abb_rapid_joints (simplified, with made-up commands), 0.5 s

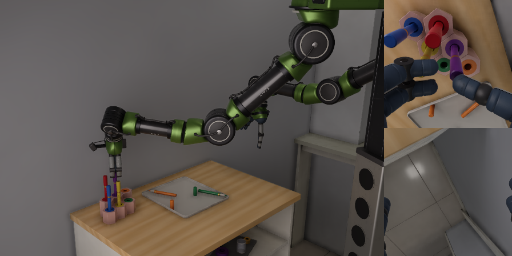R joints -30 49 43 15 -110 23, 639 129 151, 28 15 -95, 95 10 30, 126, tips 0 -75 146, 12 73 147, -12 73 147. L joints 68 38 59 39 -85 107, 383 777 149, 2 1 -100, 100 -9 2, 14, tips 0 13 124, 12 -18 131, -12 -17 131. Torso joints 711. Base. Camera -1053 939 781, 91 -28 -31, -30 -96 1
T_ROB_R: MoveAbsJ [-30.0,48.5,42.9,14.8,-109.9,23.2], v10, fine, tool0;
T_ROB_R: g_MoveTo 126.1;
T_ROB_R: Set_thumb [0.0,-74.9,145.6];
T_ROB_R: Set_index [11.5,73.4,147.1];
T_ROB_R: Set_middle [-11.5,73.4,147.1];
T_ROB_L: MoveAbsJ [68.0,38.2,59.5,38.9,-84.6,107.4], v10, fine, tool0;
T_ROB_L: g_MoveTo 13.5;
T_ROB_L: Set_thumb [0.0,13.1,124.0];
T_ROB_L: Set_index [11.5,-17.8,131.0];
T_ROB_L: Set_middle [-11.5,-17.4,130.6];
Set_torso [711.3];
Set_base [0.0,0.0,0.0];

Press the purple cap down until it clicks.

T_ROB_R: MoveAbsJ [-30.1,49.2,41.7,14.7,-109.5,23.3], v10, fine, tool0;
T_ROB_R: Set_thumb [0.0,-74.7,145.8];
T_ROB_R: Set_index [11.5,73.3,146.9];
T_ROB_R: Set_middle [-11.5,73.3,146.9];
T_ROB_L: MoveAbsJ [67.8,38.5,57.0,38.3,-83.3,106.6], v20, fine, tool0;
T_ROB_L: g_MoveTo 29.0;
T_ROB_L: Set_thumb [0.0,28.3,136.0];
T_ROB_L: Set_index [11.5,-18.0,131.4];
T_ROB_L: Set_middle [-11.5,-17.0,130.7];
Set_torso [710.2];
Set_base [0.0,0.1,0.0];
